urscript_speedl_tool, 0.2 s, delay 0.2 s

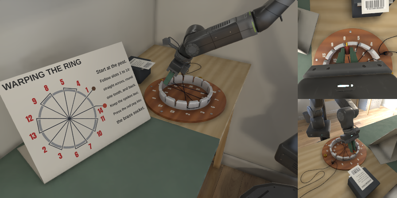R 82 527 923, -39 90 17, 40 0 92, 15. Camera 598, 1 56 83, 100 -1 0

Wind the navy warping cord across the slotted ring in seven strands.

speedl(in_tool([0.077, -0.014, 0.071, 0.02, 0.05, -0.04]), a=5)
rq_move(255)
